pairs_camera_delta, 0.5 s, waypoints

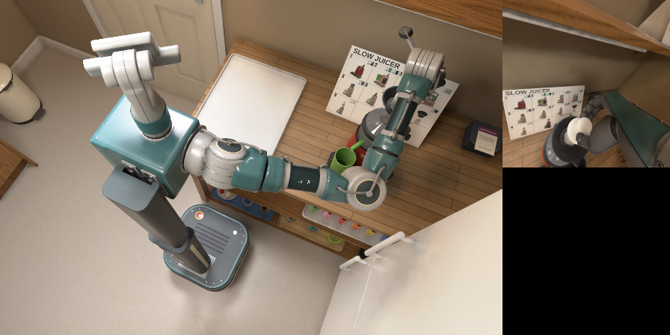R 473 -251 1034, -10 20 98, 92 -35 17, 24, tips 15 25 124, 23 64 125, 7 65 125, -10 43 56, -22 41 51. Base. Camera 2151, 0 -39 -92

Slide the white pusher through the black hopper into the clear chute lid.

position x=+0 y=+5 z=+8 rotation rx=+0.8 ry=+0.3 rz=-0.1 grip=-15 thumb thumb_x=+1 thumb_y=+16 thumb_z=-4 index index_x=-1 index_y=-8 index_z=-2 middle middle_x=-1 middle_y=-9 middle_z=-4 ring ring_x=+0 ring_y=+1 ring_z=+0 little little_x=+1 little_y=+0 little_z=+1 | base forward=+0 left=+0 turn_left=+0.0
